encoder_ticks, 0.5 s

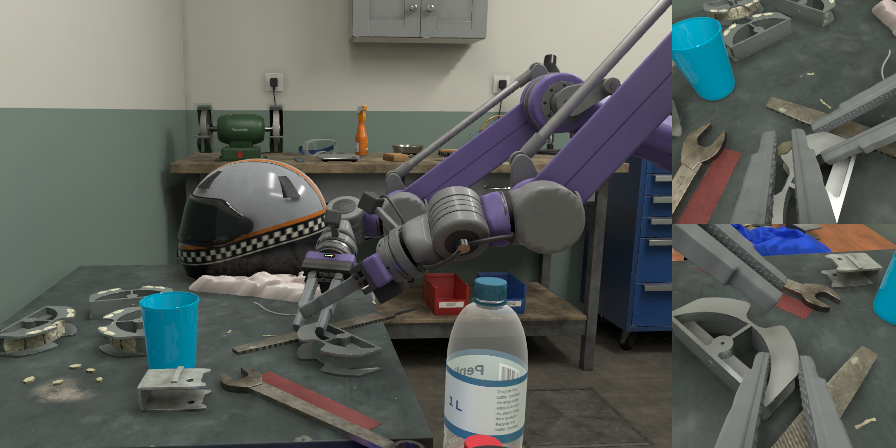R joints 6 65 120 62 74 90, 693 -50 36, 29 82 -50, 94 -33 1, 24. L joints -8 44 133 30 32 141, 691 3 79, 73 -39 -56, -47 -88 0, 12. Torso joints 292. Camera 719 830 347, -7 -98 -18, -100 7 1
2112,2782,3419,2749,2892,3074,24,1955,2552,3559,2394,2416,3654,12,292

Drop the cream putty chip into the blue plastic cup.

2112,2783,3418,2749,2892,3075,0,1963,2625,3387,2386,2323,3694,9,292
